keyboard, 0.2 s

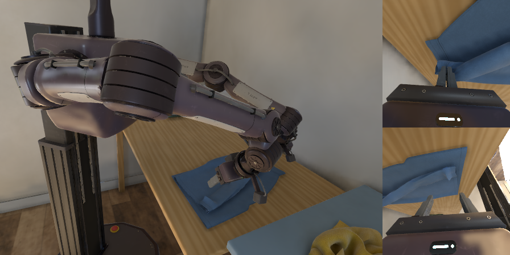R 131 402 554, -28 79 54, -89 0 -46, 66. L 385 456 822, 11 86 50, -98 19 -10, 2. Base. Camera 528, 4 39 92, 100 -9 0

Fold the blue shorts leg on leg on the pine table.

R> r7 s1 k2 l1 L> x2
